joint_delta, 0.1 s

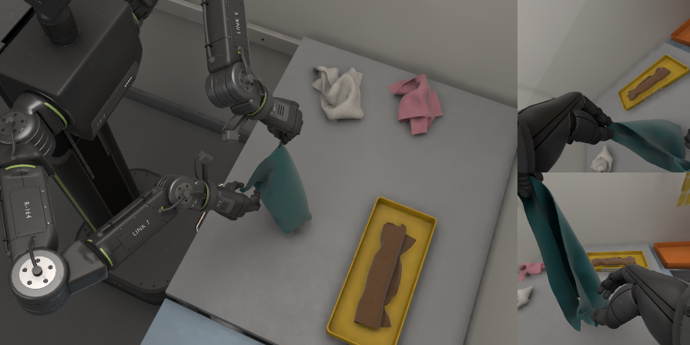R joints 94 53 -105 127 44 -43 124, 483 -55 1072, 1 72 -70, 97 -17 -16, 24, tips 13 21 104, 20 58 105, 5 58 105, -8 34 56, -18 33 50. L joints 139 4 -124 89 103 -75 83, 536 17 1229, -5 17 -98, -96 -27 0, 0, tips 12 -33 105, 22 -40 105, 4 -39 106, -9 -36 47, -18 -35 43. Torso joints 794. Base. Camera 737 -531 2172, -20 42 -88, 91 42 -1

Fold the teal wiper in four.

R490465509487483479531501t500500500i500499500m500499499r500500500l500500500 L500500500500500500500501t501488496i497506498m500505497r500500500l500500500 B500500500
